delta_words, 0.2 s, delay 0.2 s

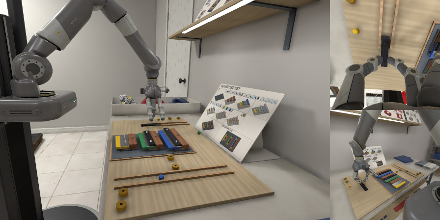R -68 263 987, 0 100 0, 30 0 -95, 12, tips 0 -19 176, 30 124 157, 0 16 178, -30 122 159. Base. Camera 341, 1 23 97, 100 -4 0

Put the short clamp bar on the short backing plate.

R down 10 tipaway 0 open 1t500500500i500500500m500500500r500503497 B500500500
